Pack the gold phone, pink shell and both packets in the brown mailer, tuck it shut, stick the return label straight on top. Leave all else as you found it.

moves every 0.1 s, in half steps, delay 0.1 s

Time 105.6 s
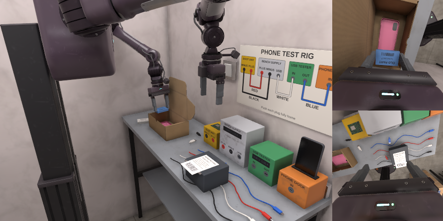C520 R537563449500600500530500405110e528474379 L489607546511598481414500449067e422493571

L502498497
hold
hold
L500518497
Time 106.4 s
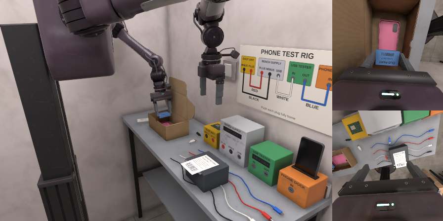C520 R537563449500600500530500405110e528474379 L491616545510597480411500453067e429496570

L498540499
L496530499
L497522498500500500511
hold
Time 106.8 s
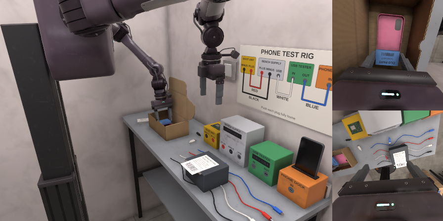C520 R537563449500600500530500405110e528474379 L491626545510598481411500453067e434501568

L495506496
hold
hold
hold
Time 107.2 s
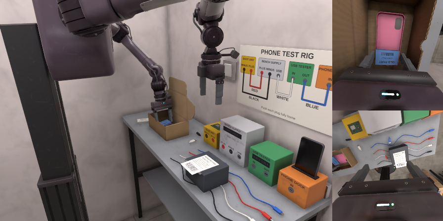C520 R537563449500600500530500405110e528474379 L490627545511598481412500453078e435502568

hold
hold
hold
hold
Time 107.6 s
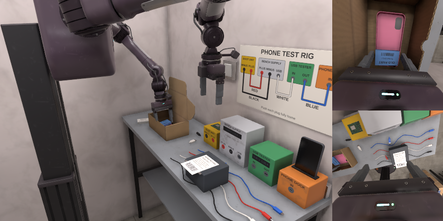C520 R537563449500600500530500405110e528474379 L491627545510598481411500454078e435502568

hold
R500500497500486500500e498488509 L501474498
R499500494500470500500e496472509 L500446497500500500485
R498498493500458500500e492456511 L498422496500498500500
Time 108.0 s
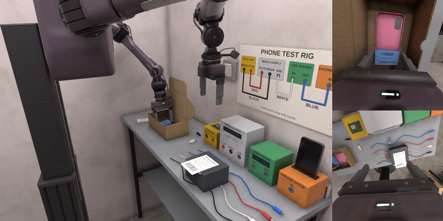C520 R537563449500600500534500406110e528473379 L491625545510598481411500454078e434501568

R499498492500448500500 L495412494500492500500
R499498492500442500500 L489430485503472502500
R502498491500440500500e496484505 L483456473508450506500
R503500492500440500500e496482505 L485466469510440507500
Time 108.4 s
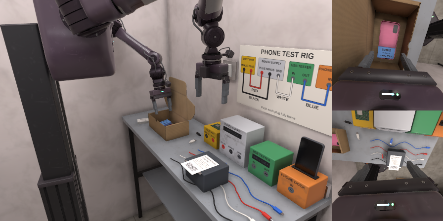C520 R537563448500600500567500426110e526466380 L490609544512598483417500445070e424494571

R503500492500438500500 L488466472507440508500
R502500491500438500500 L488468472506440509500
R500498493501440498500 L486468472506440509500
R500498493500440500500 L488466472505440511500e527494500
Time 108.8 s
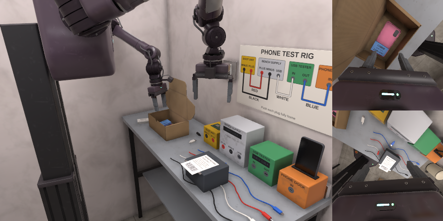C520 R538563447500600499593500464110e525463381 L487602538511599494450500413063e422493571

R500498493500440500500 L487468471503440512500e534494500
R500498493500440500500 L488470472502442511500e533494499
R502500491500440500500 L487472473500446510500
R500500493502440501500 L490476480500458507500
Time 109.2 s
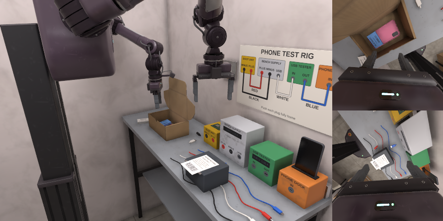C520 R539563446500600499599500510110e524460381 L484595532504600500493500400063e427492571

R500498493500440500500 L492484484501472506500
R500498493501440498500 L495490489500486503500
R500500493500438500500 L498496496
R500498493500438500500
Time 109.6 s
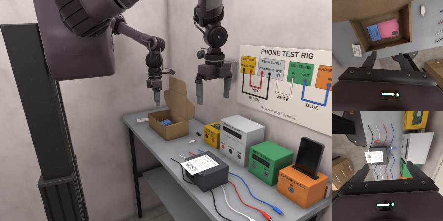C520 R539563445500600500584500554110e523458381 L483591529500600500517500401063e430492570

R500498493501440498500
R502500491500440500500
R502498491500440500500e504512495
R500498493500440500500e506514492
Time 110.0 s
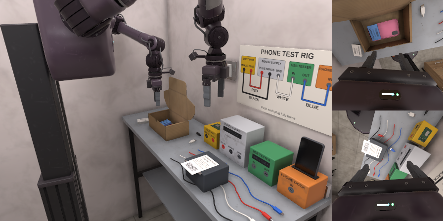C520 R540563444500600500550500587110e522456381 L483591529500600500517500401063e430492570

R500500493502440501500
R502500491500440500500e500500500
R500498493500440500500e502508497
R500498493500440500500
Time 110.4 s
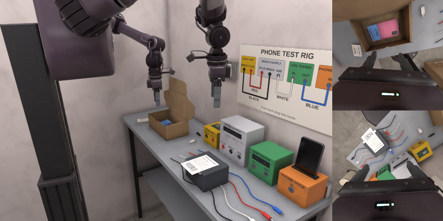C520 R540563443500600500505500600110e523457379 L483591529500600500516500401063e430492570

R500500493501440498500e501502498
R500500493501440498500e502508497
R502498491500438500500
R500498493500438500500
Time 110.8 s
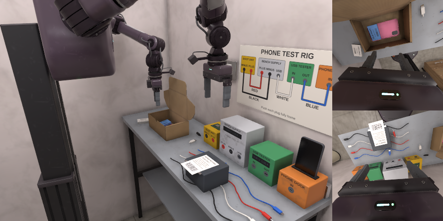C520 R541563442501600500460500592110e523458378 L483591529500600500517500401063e430492570

R500498493500440500500e502506497
R500500493500440500500
R500500493500440500500
R500498493500440500500e500502500
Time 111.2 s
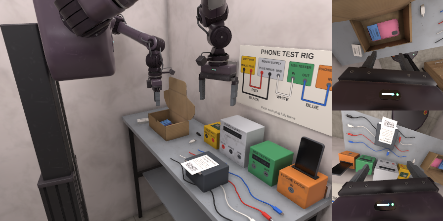C520 R542563441500600500422500563110e523458377 L483591529500600500516500401063e430492570

R500498493500440500500e504510495
R502500491500440500500
R500500493500440500500e501504498
R500498493500438500500e504510495
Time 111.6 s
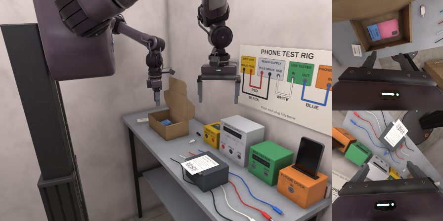C520 R542563440500600500402500521110e523458376 L483591529500600500517500401063e430492570

R500498493500440500500
R500500493500442500500
R500500493500446500500e502508497
R499498494502458501500
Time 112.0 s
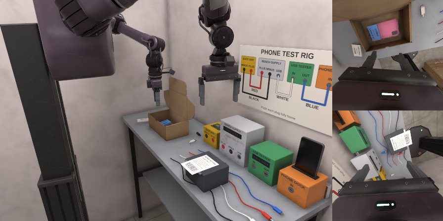C520 R543563439500600500403500475110e523458375 L483591529500600500517500401063e430491570

R499498494500472500500
R500498497500486500500
hold
R498500496
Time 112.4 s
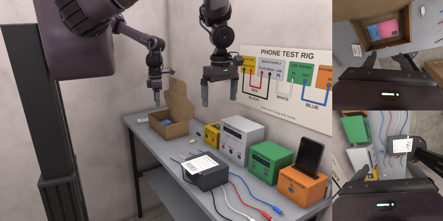C520 R543563438500600500412500453110e523459375 L483591529500600500516500401063e430492570

hold
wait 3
R498498496
hold
hold
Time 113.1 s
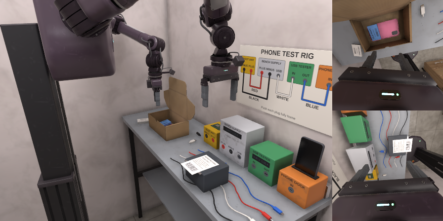C520 R543563438500600500411500454110e523459374 L483591529500600500516500401063e430492570

hold
B500499503
B502498513
B504496528
B505494541
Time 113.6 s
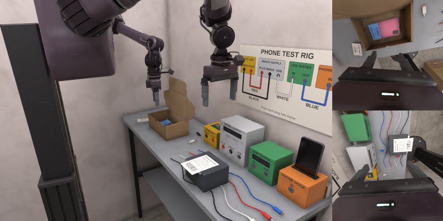C520 R543563441500600500413500451110e524459375 L481591530500600500519500402063e428492570

R500500500 B507492552
B508491562
B509490568
B509490571
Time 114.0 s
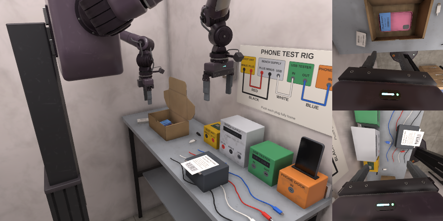C520 R545563459500600500422500437110e536459390 L469591537500600500536500407063e411492567

B510490572
B509490569
B508491563
B507492554
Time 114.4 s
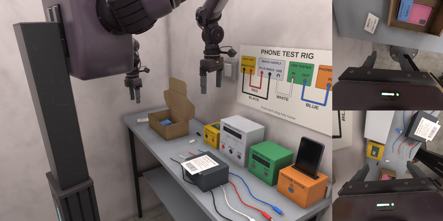C520 R543563483500600500438500422110e549459414 L451591542500600500555500416063e388492559

B506493544
B504495532
B502498518
hold
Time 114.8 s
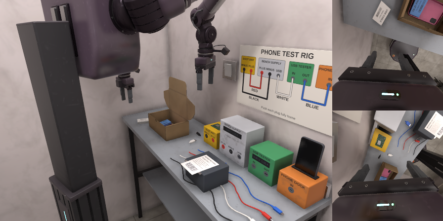C520 R539563496500600500448500415110e554459430 L441591543500600500565500424063e375492551

hold
hold
hold
hold
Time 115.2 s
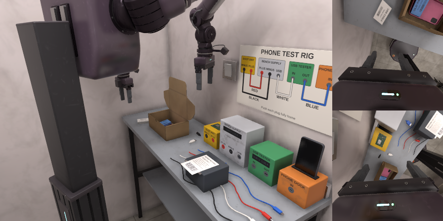C520 R539563496500600500448500415110e555459431 L441591543500600500565500424063e374492551

L511510513500508500500
L520524530500516500500
L530538547500524500500
L538548560500530500500
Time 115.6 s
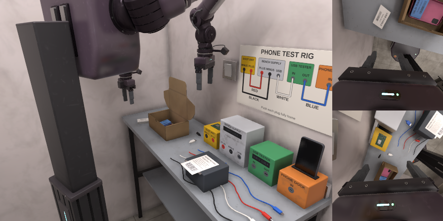C520 R539563496500600500448500415110e555459431 L444595548500600500558500419063e377492552

L542552568500532500500
L542552568500534500500
L541552562501534498500
L535552553501534498500
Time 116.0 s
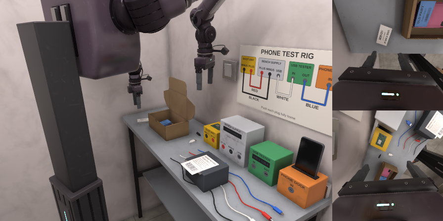C520 R539563496500600500448500415110e555459431 L453607564500600499536499407063e389497555

L523542537503528500500e555518503
L511532518503522500500e539510501
L505516506501512498500
hold
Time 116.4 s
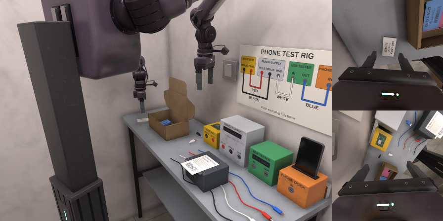C520 R539563496500600500448500415110e555459431 L458616571500600500517500401063e400500556

hold
hold
L500520493
L500542490
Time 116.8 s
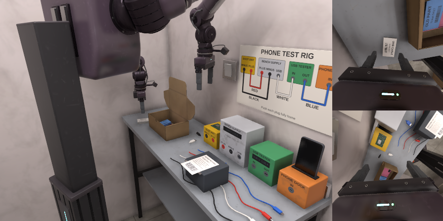C520 R539563496500600500448500415110e555459431 L458617571500600500517500401063e401501556

L500554490
L500554493
L499542494
L500528497
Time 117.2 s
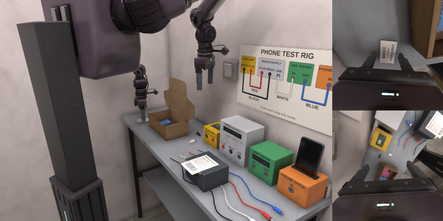C520 R539563496500600500448500415110e555459431 L458629570500600500517500401063e405507555

L500514497
hold
hold
L498496499502500501472
hold
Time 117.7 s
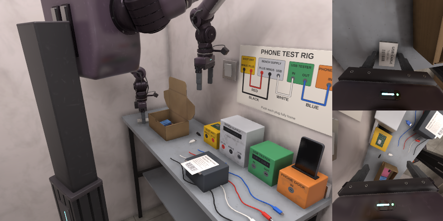C520 R539563496500600500448500415110e555459431 L458632570500600500517500401063e406509554

L500498497
hold
hold
hold
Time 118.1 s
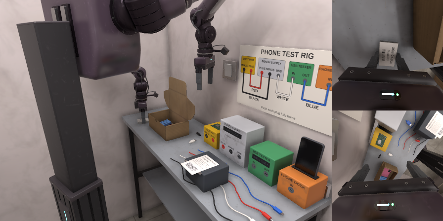C520 R539563496500600500448500415110e555459431 L458632570500600501517501401047e407509554

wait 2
L500476497500502500500
L501450496500506500500
L510426493500520500500
L521414485500534500500
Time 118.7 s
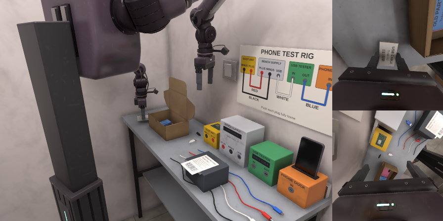C520 R539563496500600500448500415110e555459431 L458625569500600501513501401047e404506555

L535414473500542500500
L542426459499546502500
L554452440499550502500
L564478423500552500500e561488498
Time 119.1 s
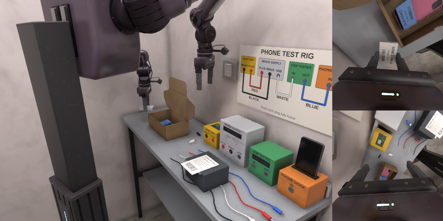C520 R539563496500600500448500415110e555459431 L467608563500600500479500402047e404497557

L569492416500554500500e575496493
L570496415498554499500e581502488
L567500415498554499500e582502483
L566502417500554500500e581504478
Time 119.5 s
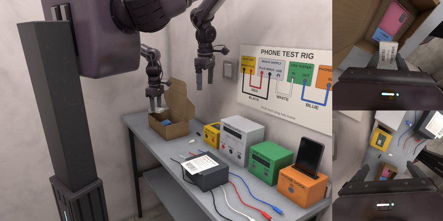C520 R539563496500600500448500415110e555459431 L482606545500600500441500419047e419495556

L562502422500550500500e580506472
L556504430500544500500
L547504453500536500500
L533504475498526499500
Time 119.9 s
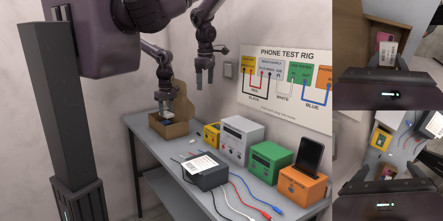C520 R539563496500600500448500415110e555459431 L496607529500600500416500446047e436496550

L517500490500514497500
hold
L497498500500500500500
hold
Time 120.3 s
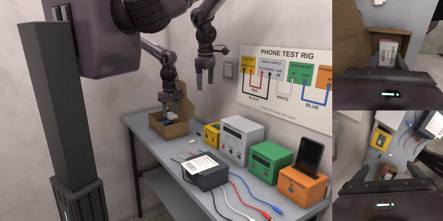C520 R539563496500600500448500415110e555459431 L499608527500600500411500454047e441496548

hold
hold
hold
L496498499
L494500501
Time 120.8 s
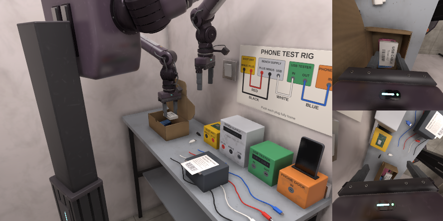C520 R540563496500600500448500415110e555459431 L499608527500600499411500454047e441496547

hold
hold
hold
L498518499
L498540499
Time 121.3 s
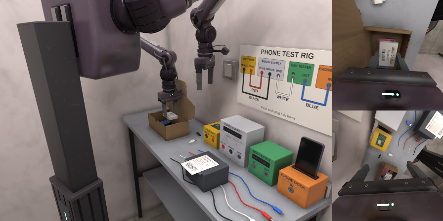C520 R539563496500600500448500415110e555459431 L499608527500600499411500454047e441496548

L498556499
L498562499
L498554499
L498540499
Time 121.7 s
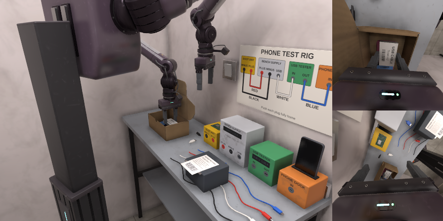C520 R539563496500600500448500415110e555459431 L499620527500600499411499454047e443503545

L498530499
L498522499503500500510
L497512498
hold
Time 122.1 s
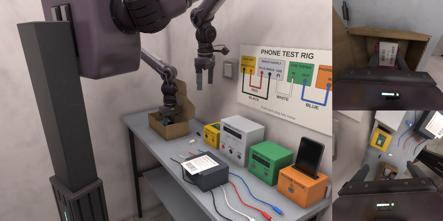C520 R539563496500600500448500415110e555459431 L500627527500600500411500454047e445508542

hold
hold
hold
hold
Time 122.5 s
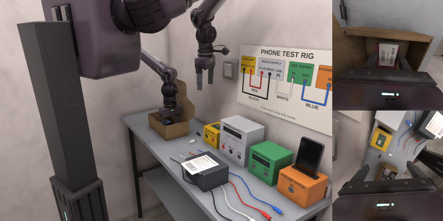C520 R540563496500600500448500415110e555459431 L499628527500600500411500454057e445509542

hold
hold
L499476502
R496502502500502500460 L499452502498498499500
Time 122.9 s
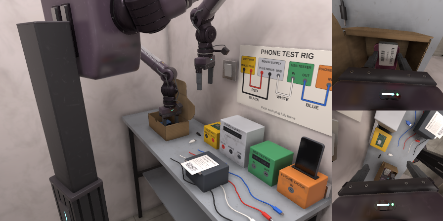C520 R539563496500600500448500415110e555459431 L499628527500600501411500454057e445509542

R487510511500512500460 L497432500
R478522523500522500460 L493422500498500499471
R466536540500534500500 L481428509494498498500
R458546551501544498460 L467442521488496496500
